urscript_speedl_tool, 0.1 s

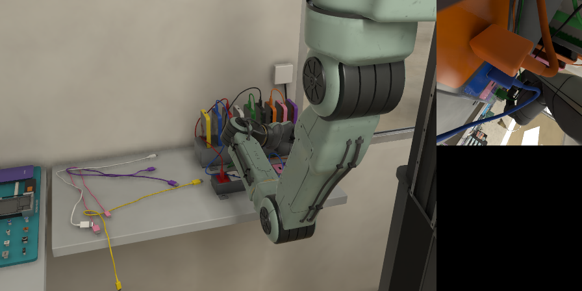R 271 693 1253, 94 28 -18, 14 15 98, 0, tips 22 51 128, 25 63 131, 8 53 78, -14 50 70. Camera 1612, 0 47 88, 100 1 0

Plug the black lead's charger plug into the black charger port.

speedl(in_tool([-0.010, -0.007, -0.006, 0.00, 0.00, 0.00]), a=5)
rq_move(245)
set_thumb([-0.004, -0.043, 0.009])
set_index([-0.004, 0.034, 0.009])
set_middle([0.000, 0.001, 0.038])
set_ring([0.000, 0.000, 0.012])
